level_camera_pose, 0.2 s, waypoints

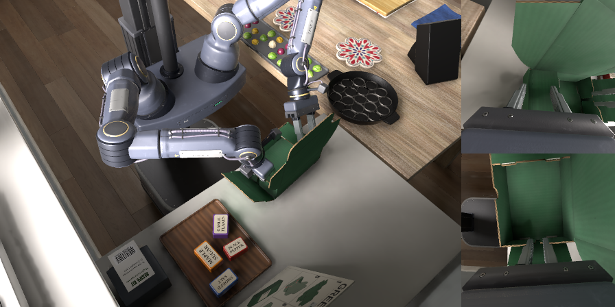R 75 968 605, 19 96 18, 70 0 -71, 19. L 231 952 734, 20 72 -66, -75 -32 -58, 50. Base. Camera 1034, -1 82 58, 100 1 0
R519742401519596518570500429019 L558738434520572434425468442050 B500500500

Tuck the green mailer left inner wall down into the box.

R519744401518597518570500429022 L557740433532575442425482436050
